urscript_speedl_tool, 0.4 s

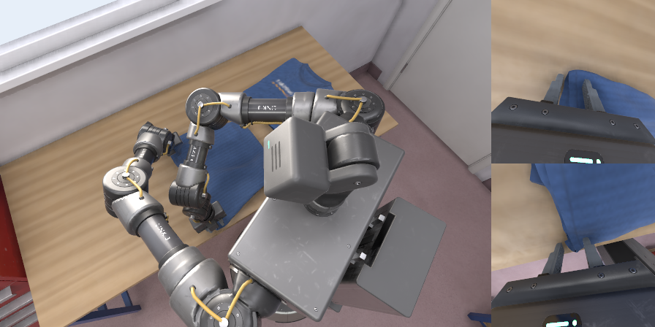R -127 1005 206, 16 98 -11, 84 -8 53, 38. L -330 1004 532, -17 90 41, 87 -6 49, 37. Base. Camera 1021, -2 91 41, 100 2 0

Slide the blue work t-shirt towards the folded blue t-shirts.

speedl(in_tool([0.000, 0.006, -0.002, -0.01, 0.01, 0.00]), a=5) # right
rq_move(185) # right
speedl(in_tool([-0.001, 0.004, -0.002, 0.01, -0.01, 0.00]), a=5) # left
rq_move(187) # left
set_base([0.000, 0.000, 0.000])
